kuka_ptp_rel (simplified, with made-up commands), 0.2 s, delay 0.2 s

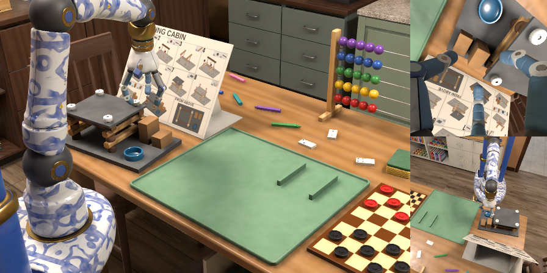R joints 20 8 15 103 2 68 -86, 461 -30 175, 2 7 -100, 18 98 7, 68, tips 0 -42 147, 37 21 147, -37 21 147. Torso joints 370. Base. Camera -786 -801 840, 79 37 -48, 41 -91 -4

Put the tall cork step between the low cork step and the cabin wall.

PTP_REL {A1 0.33, A2 -2.52, A3 -0.34, A4 0.29, A5 0.61, A6 2.21, A7 -0.67}
GRIP(67.9)
